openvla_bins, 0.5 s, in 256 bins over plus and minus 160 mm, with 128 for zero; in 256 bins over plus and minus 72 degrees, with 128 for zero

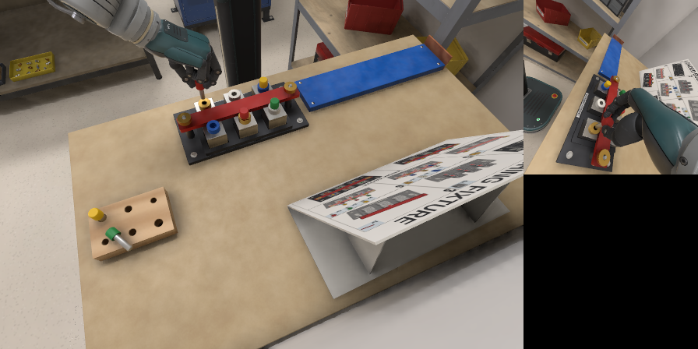R -130 -192 556, 1 47 88, 98 -18 9, 12, tips 15 34 124, 24 60 125, 6 61 125, -10 43 56, -22 42 51. Base. Camera 1386, 0 -46 -89

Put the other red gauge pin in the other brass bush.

127 129 128 124 131 126 1 128 128 128 128 128 128 128 128 128 128 128 128 128 128 128 128 128 128
